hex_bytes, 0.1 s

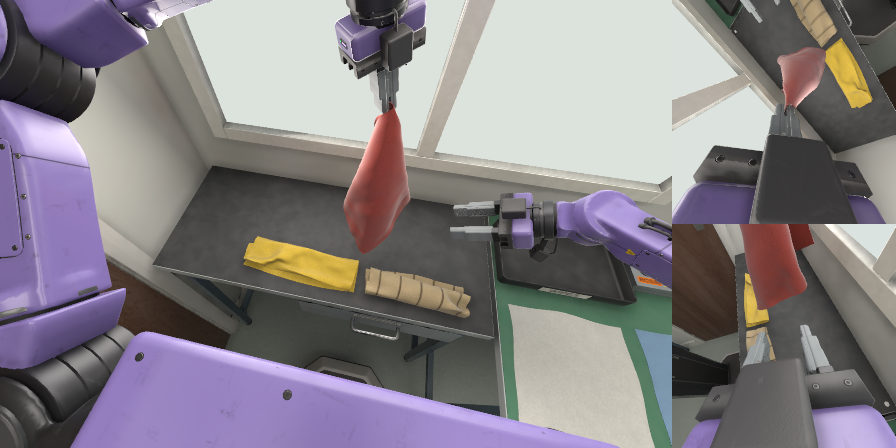R 251 478 304, -81 51 30, 34 -1 94, 46. L 74 256 379, 21 97 10, -88 23 -42, 2. Base. Head 12 58. Camera 1478, 0 85 53, 100 0 0

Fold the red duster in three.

82D8108137E68238068B68007FF8007F08028D9FFF800800800800800
